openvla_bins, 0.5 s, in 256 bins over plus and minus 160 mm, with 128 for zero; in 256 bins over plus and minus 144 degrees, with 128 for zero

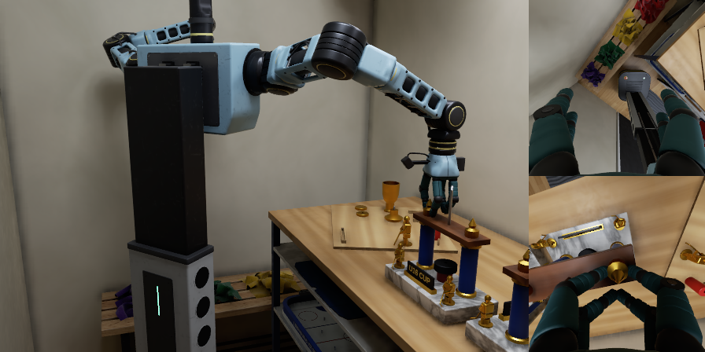R 405 77 1171, 1 97 23, -5 -23 97, 20, tips 17 -17 130, 19 20 130, -19 5 127, -19 -5 127. L -201 -305 1761, 1 97 23, 85 12 -52, 112, tips 19 66 131, 19 -66 131, -19 -66 131, -19 66 131. Base. Camera 534, -1 -97 -23

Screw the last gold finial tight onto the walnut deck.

128 128 128 128 129 128 12 128 130 127 127 126 126 128 126 126 128 130 126 128 128 128 128 128 128 255 128 128 128 128 128 128 128 128 128 128 128 128 128 128 128
